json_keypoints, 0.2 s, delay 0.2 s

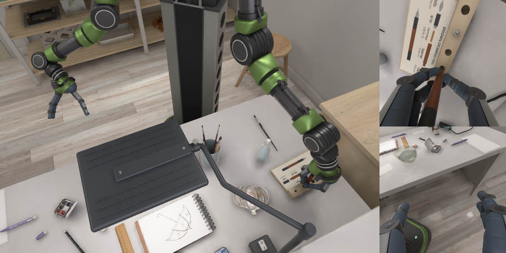R 379 -371 94, 66 35 -66, 45 -89 -3, 126, tips 0 -75 146, 12 74 147, -12 74 147. L 321 597 66, -4 -9 -99, 42 90 -10, 0, tips 0 7 145, 12 -14 147, -12 0 143. Base. Camera 829 384 922, -55 -25 -80, -38 93 -3
{"right": {"points": [299.6, -413.2, 173.3, 346.3, -305.8, 95.8, 411.4, -436.5, 91.4], "thumb": [0.0, -74.8, 145.6], "index": [11.5, 73.6, 146.7], "middle": [-11.5, 73.6, 146.7]}, "left": {"points": [325.8, 608.8, 185.0, 325.3, 606.5, 64.6, 316.9, 588.5, 66.6], "thumb": [0.0, 7.3, 144.6], "index": [11.5, -14.1, 146.5], "middle": [-11.5, 0.3, 143.0]}, "base": [0.0, 0.0, 0.000]}

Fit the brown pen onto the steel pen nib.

{"right": {"points": [301.2, -410.8, 174.1, 347.7, -303.5, 96.2, 412.8, -434.3, 92.1]}, "left": {"points": [326.8, 609.1, 191.6, 325.5, 604.7, 71.2, 316.9, 586.3, 73.8], "thumb": [0.0, -3.8, 139.3], "index": [11.5, -4.1, 142.6], "middle": [-11.5, 1.3, 142.1]}, "base": [0.1, 0.0, 0.000]}
